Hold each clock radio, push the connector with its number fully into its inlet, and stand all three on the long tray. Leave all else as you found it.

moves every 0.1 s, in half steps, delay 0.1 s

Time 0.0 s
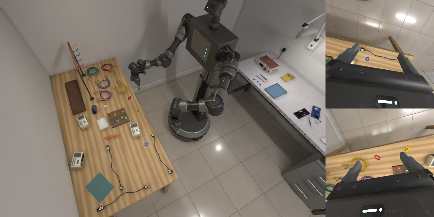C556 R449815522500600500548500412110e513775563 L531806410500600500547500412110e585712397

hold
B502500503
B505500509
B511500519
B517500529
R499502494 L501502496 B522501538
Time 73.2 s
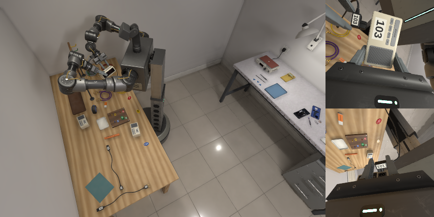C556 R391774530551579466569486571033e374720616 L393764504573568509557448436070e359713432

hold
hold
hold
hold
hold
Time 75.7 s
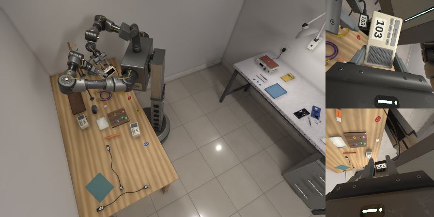C556 R394771527552579468567486572033e374717612 L393764503573567509556447436070e359713432

R511492488497498498500e499496497 L492504504497490505500
R512490486495496497500 L490504508497490505500
R513490487 L489504509
R512490489 L489506509498488506500
R509492489
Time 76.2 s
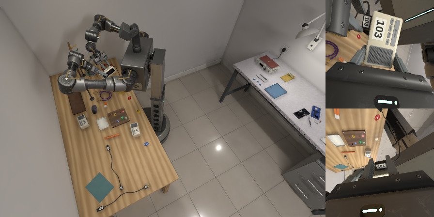C556 R395770525552579468566486574034e374717611 L393764503573568509556447436070e359713432

hold
R506494492497500498500 L492502504499492504500
R502496497498502499500 L495498504501494503500
R499498502500502500500 L501496503502498501500
R498502503502504501500 L503496499501500498500
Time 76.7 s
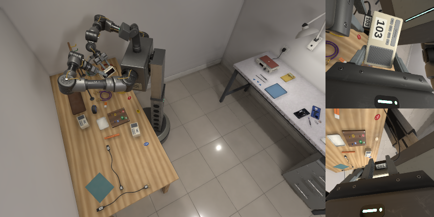C556 R395769525552579468567486573033e374716611 L393764503573568509556448436070e359713432

R498504503 L504496498502502497500
hold
hold
hold
L506494499
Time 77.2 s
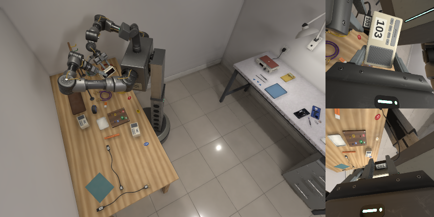C556 R395769525552579467567486573033e374717611 L393764503573568510557448436070e359713432

R498502503
hold
hold
hold
hold
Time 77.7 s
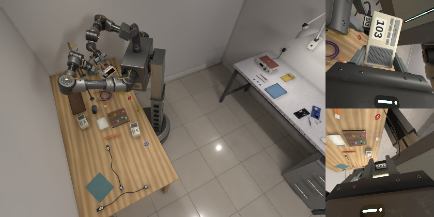C556 R395769525552579467567486573033e374717611 L393764503573568510557448436070e359713431

hold
hold
hold
hold
hold
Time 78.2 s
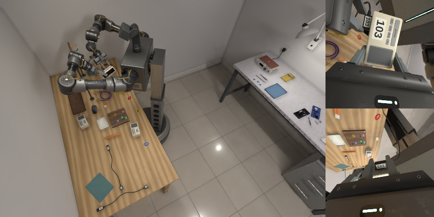C556 R395769525552579467567486573033e374717611 L393764503573568510557448436070e359713431

hold
hold
hold
hold
hold
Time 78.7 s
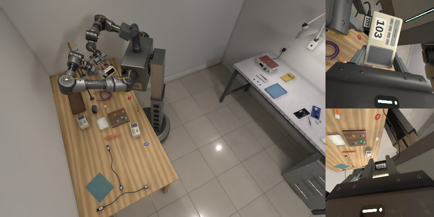C556 R395769525552579467567486573033e374717611 L393764503573568510557448436070e359713431

hold
hold
hold
hold
hold
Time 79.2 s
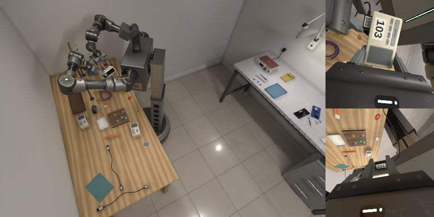C556 R395769525552579467567486573033e374717611 L393764503573568510557448436070e359713431

hold
hold
R498504503504502501513
hold
R498502503502502501500
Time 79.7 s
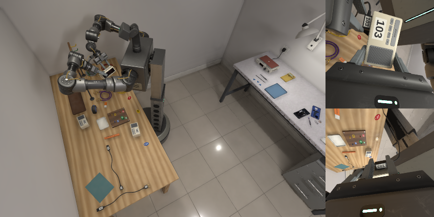C556 R395769525552579468567485573034e374717611 L393764504573568510557448436070e359713431

hold
R499500502
hold
hold
hold
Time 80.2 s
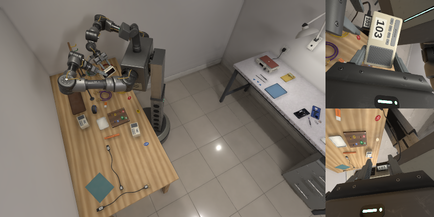C556 R394770526551579468568486572046e374716611 L393764503574567509556448435070e359713432

hold
hold
L498498499502500501500
L493494488505496503500
L485488476509490508500
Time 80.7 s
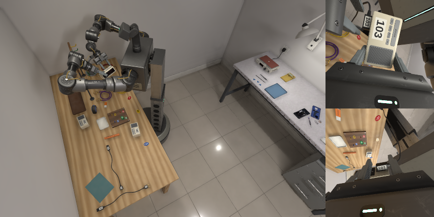C556 R394770526551579468568485572046e374716611 L393763503573568510556449435070e359713431

L478484461512484515500
L469482448516480520500
L461482440518476524500
L453482433518474527500
L448484430516472530500
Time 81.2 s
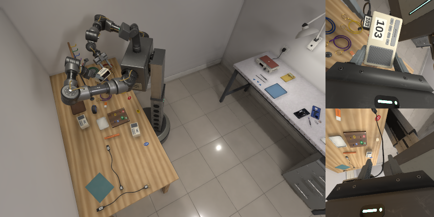C556 R394770526551579468568485572046e374716611 L384760490556577531575469442070e370712411

R499496502 L447488428515472532500
R491484506 L443492426515470532500e588514419
R481468514 L439496426513468531500e590514426
R471450519503502502500 L439500426511468531500
R466432516507506504500 L437502425509468533500
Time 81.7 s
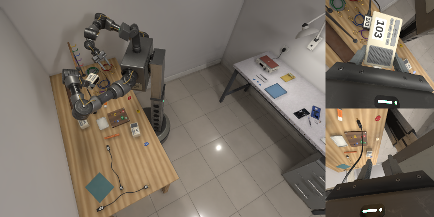C556 R391765528551580468568485572046e375714612 L369758471521582553593500463070e392716387

R470416502517516511500e537400477 L436506423507468533500
R477414484525526517500e549382456 L434510422505468532500
R480436465527528518500e543402435 L433512420503466531500
R481472456523526516500e532434430 L436512419503464531500
R478508464517520514500e519462446 L432514418502464530500
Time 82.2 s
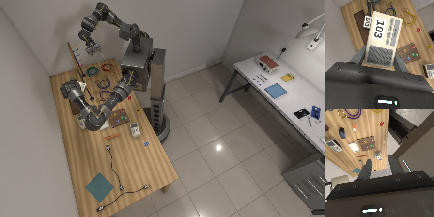C556 R384746524536590475582483555046e384690604 L351761450479580557595530493070e409727375

R481526478511514509500e505488467 L428514421500464529500
R490520493504508505500 L430512422497462527500
L434512422495462526500
L442510428494466523500
L453508437497470519500
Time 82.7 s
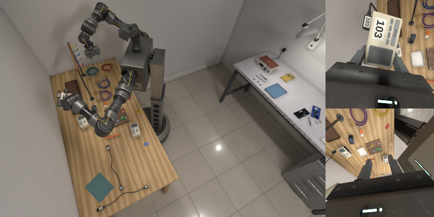C556 R381750520528593478588484545046e386685596 L333765428444571542582552523070e422736371

L464504450497476515500
L474502466498484511500
L486500486498492506500
hold
hold
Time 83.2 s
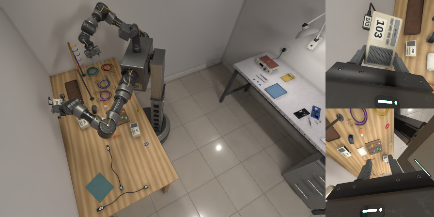C556 R381750520528593478588484546046e386685596 L325767417431566530572560533070e425739370

L501496503
hold
hold
L501496503
hold
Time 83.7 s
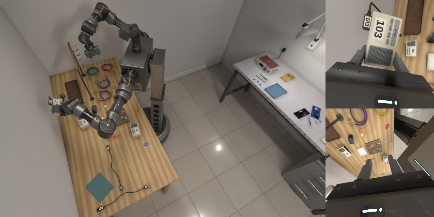C556 R381750520528593478588484546046e386685596 L325767418431566530573560533070e425739370

hold
hold
hold
hold
hold
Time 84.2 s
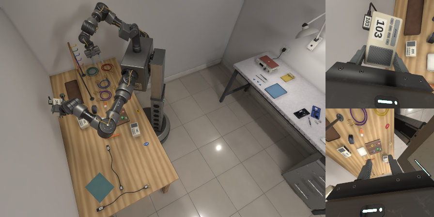C556 R381750520528593478588484546046e386685596 L325767418431566530573560533070e425738370

hold
hold
hold
hold
hold
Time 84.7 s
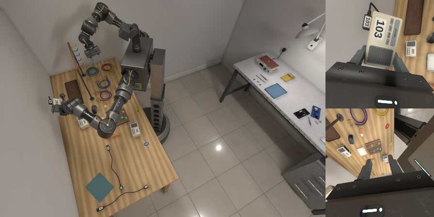C556 R381750520528593478588484546046e386685596 L325767418431566530573560533070e425738370

hold
hold
hold
hold
hold
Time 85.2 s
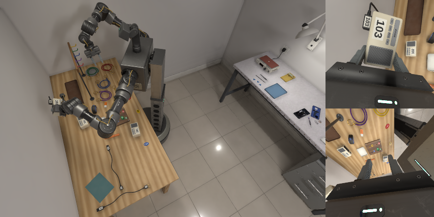C556 R381750520528593478588484546046e386685596 L325767418431566530573560533070e425738370

hold
hold
B499500501
B496500509
L502496501 B491500523
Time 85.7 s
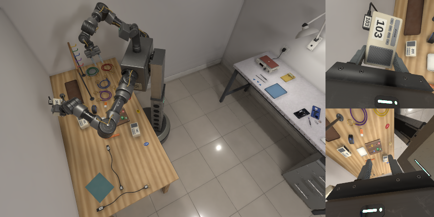C556 R381750520528593478587484546046e387685596 L326767418431566530572560533070e425738370

L507496497501498503500 B485499538
R509498494 B479499550
B474499560
L508494498 B471498568
L504494501502500501500 B470498573
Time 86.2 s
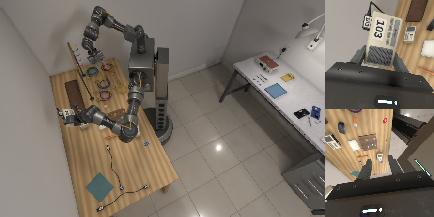C556 R394750503532593483578484560046e386685582 L356767393427566517565561546070e457739364

B469498574
B469498572
L502496504 B471498569
B474498562
B478499551
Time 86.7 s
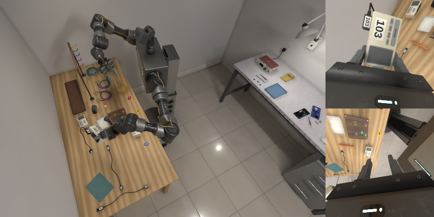C556 R419750483535593493559484579046e390685556 L413767367425566497550561562070e518739366

L492498504 B483499539
B489499526
B494500512
R493500503 L492498502 B495500496
L493498503 B491500481
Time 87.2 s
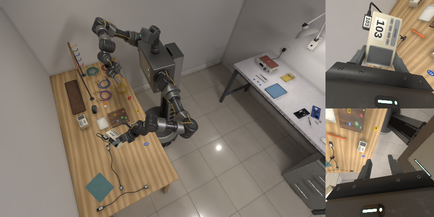C556 R430750477535594496551484585046e395685544 L436767361425566489543561567070e546739373

B483500466
R504498508 L503494507 B475501451
L506492509 B468501439
R504498508 L503492509499502502500 B464502431
B462502427
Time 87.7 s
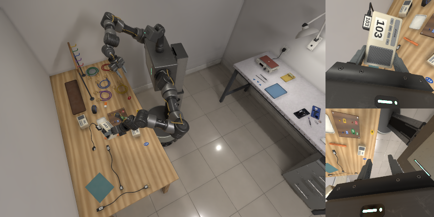C556 R434750494534593491564484576046e408685563 L421767379425566501554560559070e533738372

R499500502 B462502427
B464502432
B468502437
L501498498 B473502447
R498500499 B479501461
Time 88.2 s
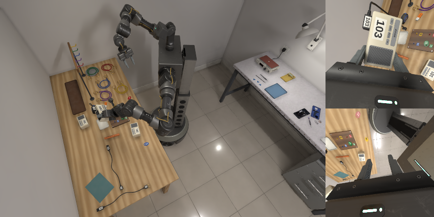C556 R446750518531593482581484557046e438685592 L404766410427566520567561543070e511738375

L499500497 B487501478
R498500496 B497500491
L501500496 B507500494
L497500498 B518500489
R493502503 B529500480
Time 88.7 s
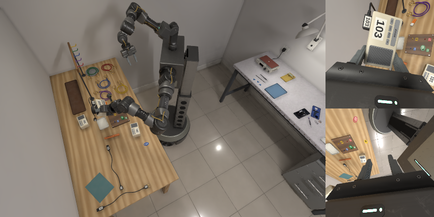C556 R448749524529594480584485551046e448685600 L399766418429565526570561538070e502738377

B540499471
L492500509 B549499463
B555498459
B561498454
B565497452
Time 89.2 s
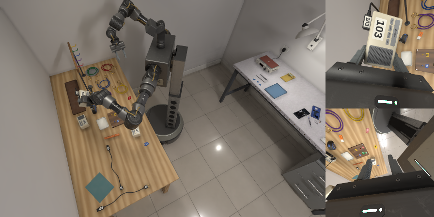C556 R422750539527593477590484540046e434685613 L360767441433566534574561529070e462738385

L501496503 B567497450
B567497450
B564497453
B560498456
B554498461
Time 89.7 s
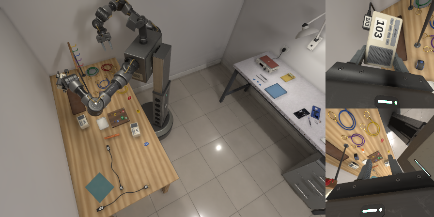C556 R389750567522593472596484523046e416685636 L310767482441566546578560514070e401738408

B547498465
B538499471
L506494499 B526499482
L508494496 B515500489
L511492491
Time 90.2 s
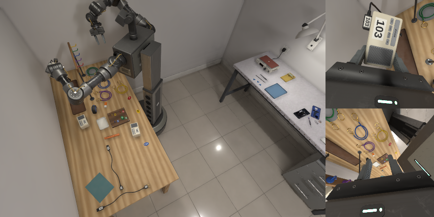C556 R373750585519593469598484513046e406685653 L285767509446566552580560506070e364738428

hold
hold
hold
hold
hold
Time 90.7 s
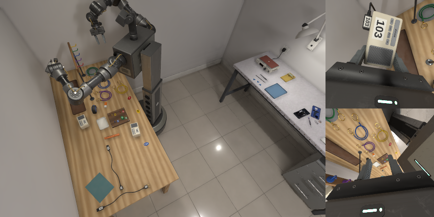C556 R374750585519593470598484512046e405685654 L286766508446566552579561506070e363738429

hold
hold
hold
L502498501
hold
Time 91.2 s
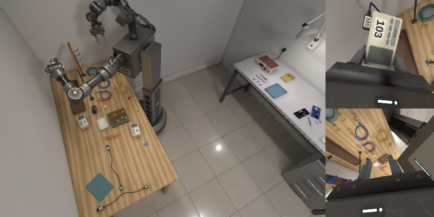C556 R374750585519593470598484512046e405685654 L286766509446566552579561506070e363738429

hold
hold
hold
hold
hold
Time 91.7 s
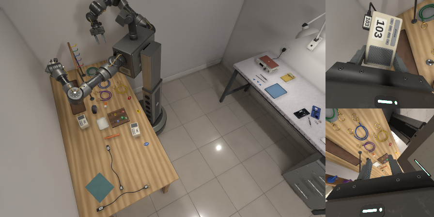C556 R374750585519593470598484512046e405685654 L286767509446566552579561506070e363738429

hold
hold
hold
hold
hold
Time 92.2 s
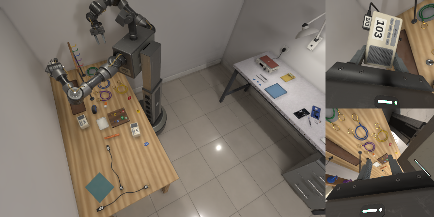C556 R374750585519593470598484512046e405685654 L286767509446566552579561506070e363738429

hold
hold
hold
hold
hold
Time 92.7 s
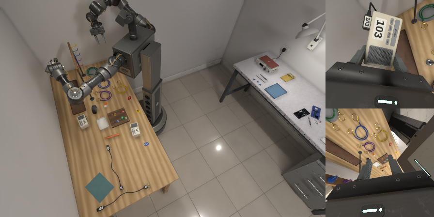C556 R374750585519593470598484512046e405685654 L286767509446566552579561506070e363738429

hold
hold
hold
hold
hold
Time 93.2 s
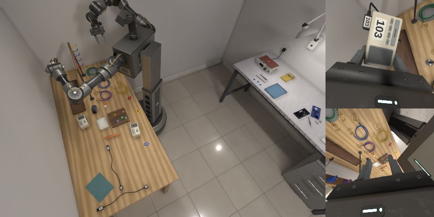C556 R374750585519593470598484512046e405685654 L286767509446566552579561506070e363738429

hold
hold
hold
hold
hold
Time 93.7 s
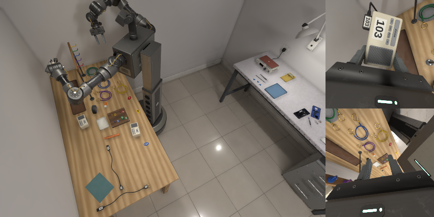C556 R374750585519593470598484512046e405685654 L286767509446566552579561506070e363738429

hold
hold
hold
hold
hold
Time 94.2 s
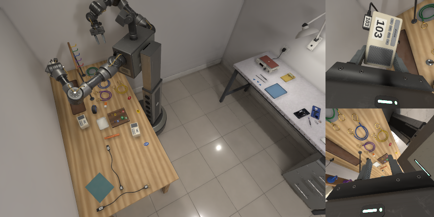C556 R374750585519593470598484512046e405685654 L286767509446566552579561506070e363738429

hold
hold
hold
hold
hold
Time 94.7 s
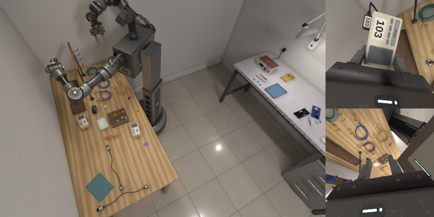C556 R374750585519593470598484512046e405685654 L286767509446566552579561506070e363738429

hold
hold
hold
hold
hold
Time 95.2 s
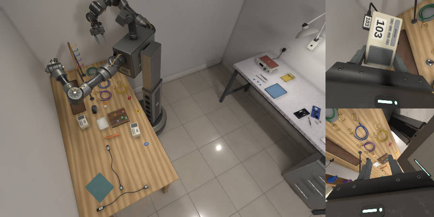C556 R374750585519593470598484512046e405685654 L286767509446566552579561506070e363738429

hold
hold
hold
hold
hold
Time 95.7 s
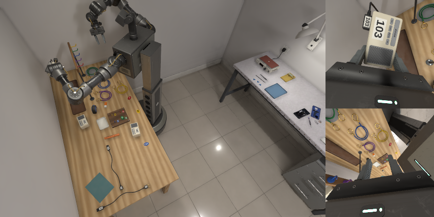C556 R374750585519593470598484512046e405685654 L286767509446566552579561506070e363738429

hold
hold
hold
hold
hold
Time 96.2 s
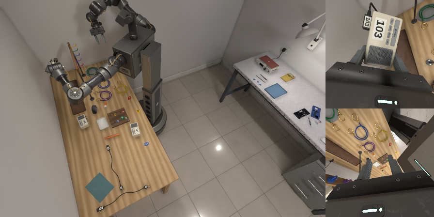C556 R374750585519593470598484512046e405685654 L286767509446566552579561506070e363738429

hold
hold
hold
hold
hold
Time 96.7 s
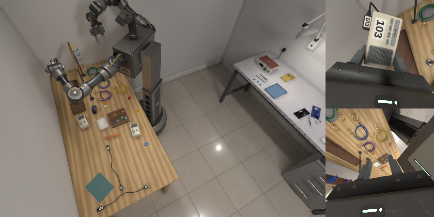C556 R374750585519593470598484512046e405685654 L286767509446566552579561506070e363738429

hold
hold
hold
hold
hold
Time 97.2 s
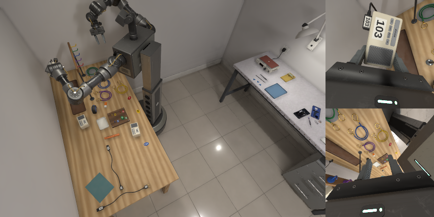C556 R374750585519593470598484512046e405685654 L286767509446566552579561506070e363738429

hold
hold
hold
hold
hold
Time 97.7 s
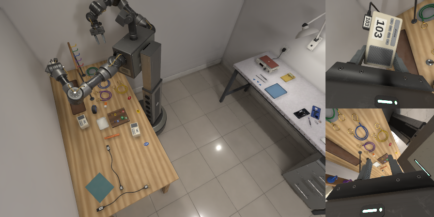C556 R374750585519593470598484512046e405685654 L286767509446566552579561506070e363738429

hold
hold
hold
hold
hold
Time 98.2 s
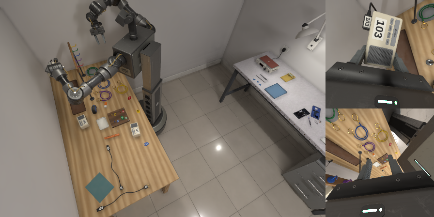C556 R374750585519593470598484512046e405685654 L286767509446566552579561506070e363738429

hold
hold
hold
hold
hold
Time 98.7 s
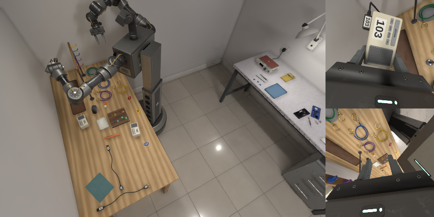C556 R374750585519593470598484512046e405685654 L286767509446566552579561506070e363738429

hold
hold
hold
hold
hold
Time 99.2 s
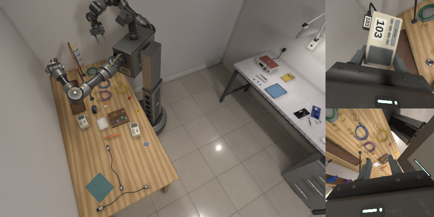C556 R374750585519593470598484512046e405685654 L286767509446566552579561506070e363738429

hold
hold
hold
hold
hold
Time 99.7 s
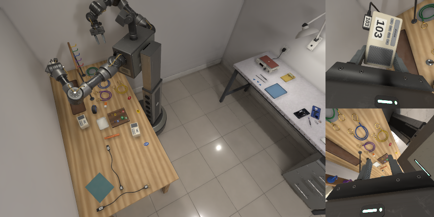C556 R374750585519593470598484512046e405685654 L286767509446566552579561506070e363738429

hold
hold
hold
hold
hold
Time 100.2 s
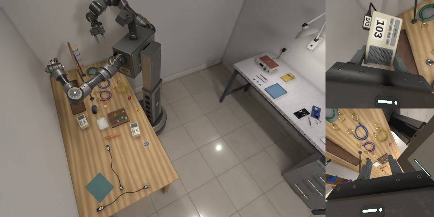C556 R374750585519593470598484512046e405685654 L286767509446566552579561506070e363738429

hold
hold
hold
hold
hold
